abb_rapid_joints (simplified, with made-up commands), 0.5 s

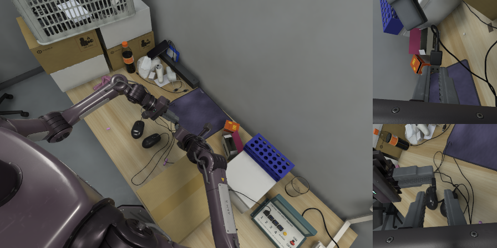R joints 20 48 -39 109 -37 -16 -77, 520 -73 277, 49 64 -58, 19 -74 -65, 26. L joints 30 14 -23 73 -68 -20 -55, 567 -15 245, 21 -77 -60, -43 48 -76, 11. Torso joints 876. Base. Camera 122 -309 1080, 46 24 -85, 51 -86 3
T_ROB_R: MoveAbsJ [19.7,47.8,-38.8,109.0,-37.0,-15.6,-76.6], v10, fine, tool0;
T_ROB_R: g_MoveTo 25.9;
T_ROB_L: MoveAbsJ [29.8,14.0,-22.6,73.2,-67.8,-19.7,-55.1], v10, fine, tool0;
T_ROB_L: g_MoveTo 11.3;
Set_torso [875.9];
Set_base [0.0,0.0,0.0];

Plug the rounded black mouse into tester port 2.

T_ROB_R: MoveAbsJ [21.1,44.9,-40.3,106.2,-36.6,-16.4,-78.2], v30, fine, tool0;
T_ROB_L: MoveAbsJ [29.8,14.2,-22.5,73.2,-67.9,-19.6,-55.1], v10, fine, tool0;
T_ROB_L: g_MoveTo 0.4;
Set_base [-0.1,-0.1,0.0];
